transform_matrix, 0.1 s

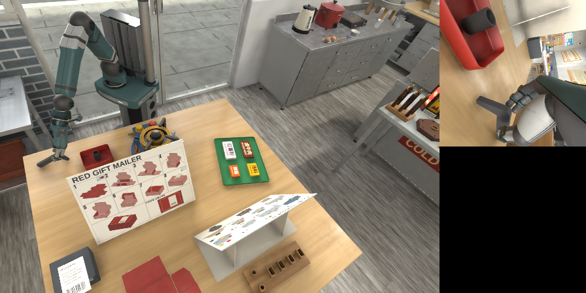R 625 141 58, 43 -34 -84, 62 79 0, 34, tips 15 22 124, 24 71 125, 6 72 125. Base. Camera 980 984 1007, -63 -17 -76, -41 90 13
matrix: -0.658 0.619 0.430 0.625 0.515 0.786 -0.343 0.141 -0.550 -0.004 -0.835 0.058; gripper: 0.034; thumb: 0.015 0.022 0.124; index: 0.024 0.071 0.125; middle: 0.006 0.072 0.125
base: 0.000 0.000 0.000

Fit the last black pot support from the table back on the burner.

matrix: -0.652 0.626 0.428 0.632 0.521 0.780 -0.348 0.136 -0.551 -0.004 -0.834 0.046; index: 0.024 0.072 0.125; middle: 0.006 0.071 0.125
